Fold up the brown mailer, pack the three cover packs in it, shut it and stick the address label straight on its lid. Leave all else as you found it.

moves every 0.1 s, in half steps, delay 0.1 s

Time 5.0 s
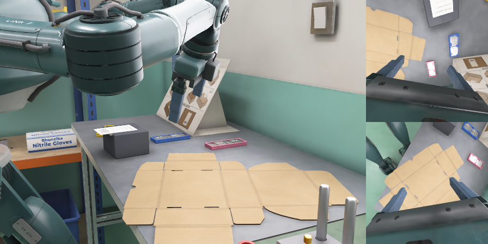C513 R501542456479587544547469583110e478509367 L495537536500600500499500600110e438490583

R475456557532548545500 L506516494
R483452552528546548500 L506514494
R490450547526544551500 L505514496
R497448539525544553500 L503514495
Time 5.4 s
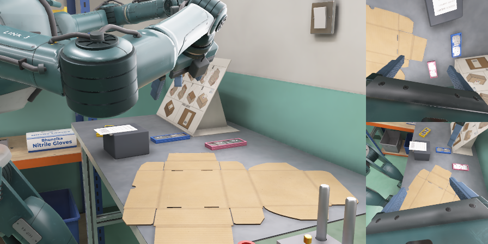C513 R497532468473566570581476553110e477516366 L496540534500600500500500600110e440490583

R503448536524542552500 L504514493498500499500
R510450531523542554500 L504514493
R518450526522542556500e492508489 L503514495
R523452520519540556500 L503514495
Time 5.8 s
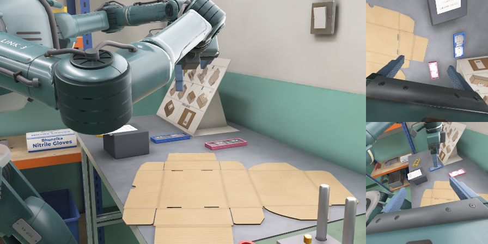C513 R498521476478541588597506522110e475520365 L497543533500600499499501600110e441491582

R529456514519540556500 L503514495
R535462510518540558500 L503514495
R540466506517538560500 L503514495
R543470501517536560500 L503514495
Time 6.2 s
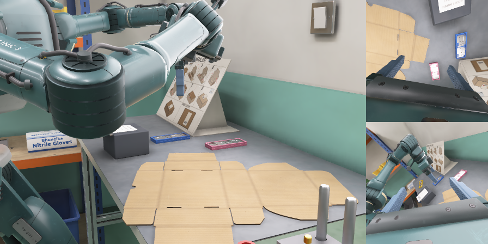C513 R505512478492521597589546497110e474521362 L498546532500600499499501600110e442492582

R546474496517536560500 L503514495
R549482490517536560500 L503514495
R551488487517536560500 L503514495
R551496483517536560500 L501514494498500499500
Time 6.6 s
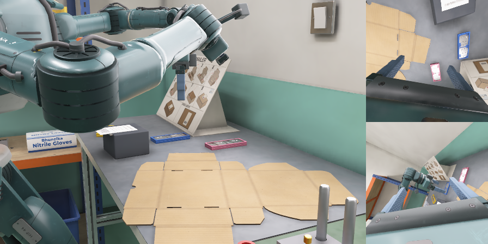C513 R515507477512509599558580486110e473518359 L498549531500600499499501600110e443492582

R550500480516536562500 L501514494
R549508477516536562500 L501514494
R550514473516536562500 L503512495
R548522467516536562500 L501512494
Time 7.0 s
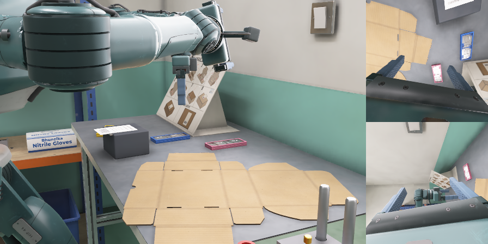C513 R525508472535507594513598488110e472507354 L499552530501600499499501600110e444493581

R545528463514536561500 L501514494
R542536462515536559500 L501514494
R538542460515538559500 L503514495497502501500
R531548456514538561500 L501512494
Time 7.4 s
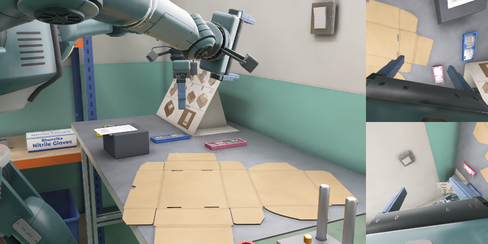C513 R535515464554515583468595504110e470489354 L499555528500600498500502600110e445494581

R524550456514538561500 L500512496e504496497
R517556452514540558500 L501514494
R511560451514540558500 L501514494
R505564450513542560500 L499514493
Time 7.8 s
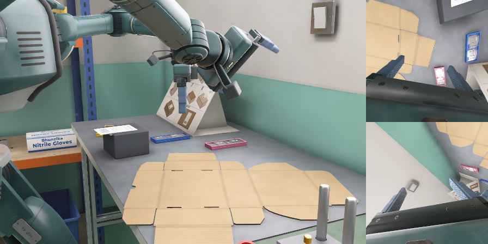C513 R540526453566533568436571528110e469477357 L499558527500600497500503600110e446494580

R496566450511542559500 L499514493
R487568449509542558500 L498514495
R479570447509544558500e493460528 L498514495498500499500
R471568445507546557500e494468524 L501514494
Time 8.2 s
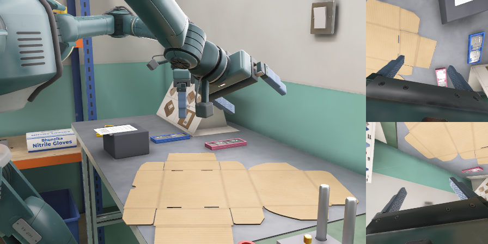C513 R538540442566556551426537556110e467468362 L499561526500600497500503600110e447495580

R466562449506542551500e496474520 L501514494
R476540469502526533500e498484515
Re501494507 L498502499499502502500
R498502499499502502500 L500500500
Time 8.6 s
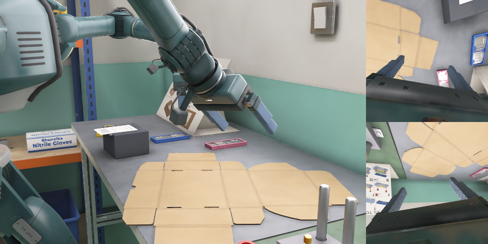C513 R532551433557573538435513575110e467463365 L499563525500600497500503600110e448495579

L500500500500500500500
hold
L500500500
R497504496500502504500
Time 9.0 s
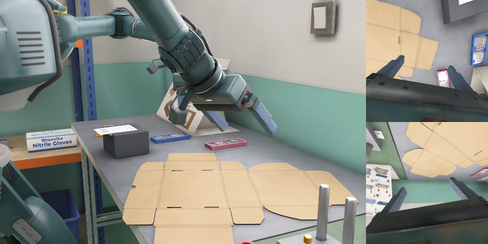C513 R532551433558573537435513575110e467463365 L499563525500600496501504600110e448495579

R478526478501518523500e498490508 L501506498
R455548457502538542500e498498499 L500512496
R438556447499548552500e498516478 L499516493
R427556446497548555500e499536461 L498514492498502499500
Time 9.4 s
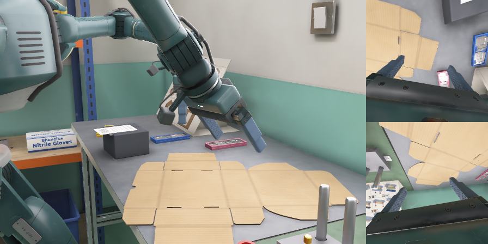C513 R526557427548583528449500586110e466462366 L499565524500600497501503600110e449496579

R417548447495546554500e497550448 L498514492
R412542449492548555500e497556448 L499514493
R405534449488548555500e496556454 L499516493497500501500
R407524453485544551500e495552460 L499516493
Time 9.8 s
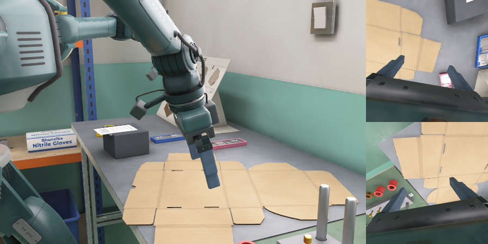C513 R508567416518598512484490598110e465471356 L499568523500600496502504600110e449497579

R441512470490526531500e496534475
R479504488496510511500 L499502497
hold
hold
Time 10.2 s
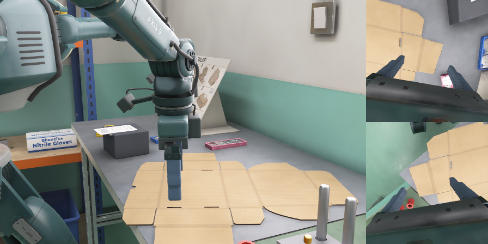C513 R497569411500600505502495600110e464479350 L499569522500600495502505600110e450497578

R501542494e506542490 L499540502
R501582489500498500500e511584483 L496578503
R502602485e508598482 L496596503
R502594488e509574496 L497588501500498500500
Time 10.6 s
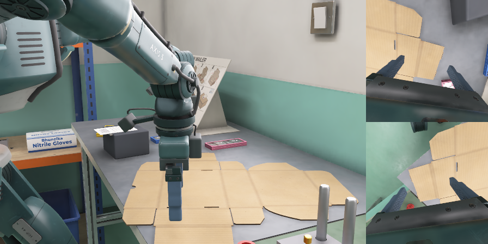C513 R497580410500600505501495600110e466487349 L498580522500600495502505600110e451500578

R499566493e506544501 L497564501
R501536498 L500534500
R502520501 L499518497
R499516502 L499516497
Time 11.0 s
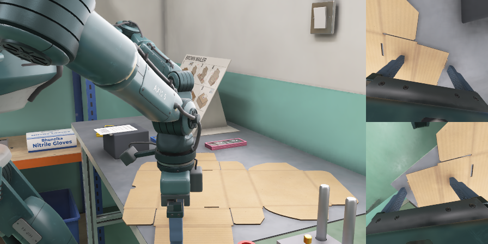C513 R497593409500600505501495600110e467499348 L498591522500600495501505600110e454505576

R499516502 L498516499
hold
hold
hold
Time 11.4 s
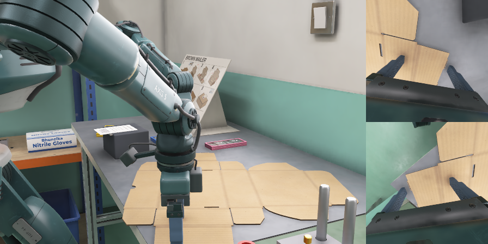C513 R497593409501600503501497600110e468499350 L498592522500600497501503600110e455506575

R497500510515498502500 L499500493484500500500
R495490518524498502500 L499490486477500501500
R495490525521500500500 L499492481479500500500
R497496521512500500500 L499496481
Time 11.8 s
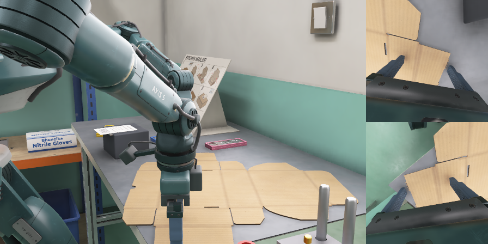C513 R497592410500599511500489599110e466499348 L498591521500599489501511599110e453506576

R499500518 L501500482
R500500516 L500500479
R499494518 L500494479
R500488521504500500500 L501488482
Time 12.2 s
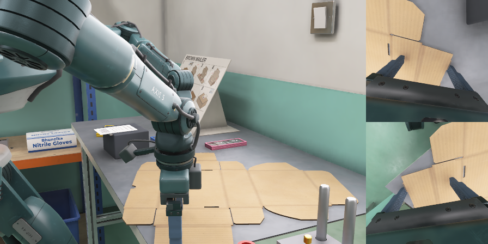C513 R497592412500599511501489599110e467500348 L498591520500599490500510599110e453506576

R508488534 L509488496
R517492551 L518492512
R524496559 L525496521
R523494558e527500538 L525496521494502499500e499492502
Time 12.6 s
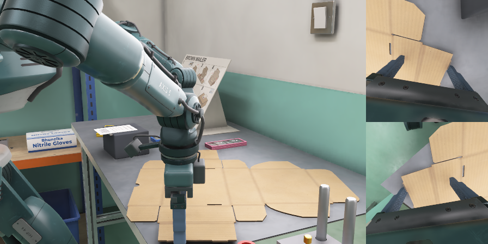C513 R499590416499600510501490600110e469499351 L501589524500599490500510599110e452506577

R513482546505498498500 L515484502496502500500e504492497
R506470535 L507470483498500499500e503488499
R501466535505498498500 L500466470
R499468538505498498500 L500470463496502500500
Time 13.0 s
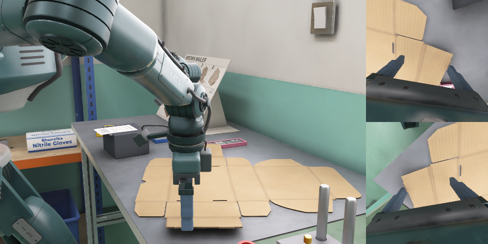C513 R502586421500600508501492600110e473497356 L503585527500600492500508600110e452503577

R499472543505498498500 L500474459496502500500
R499478547507498499500 L500478454496502500500
R500486550506500501500 L499486452496502500500
R500492550506500501500 L499492452
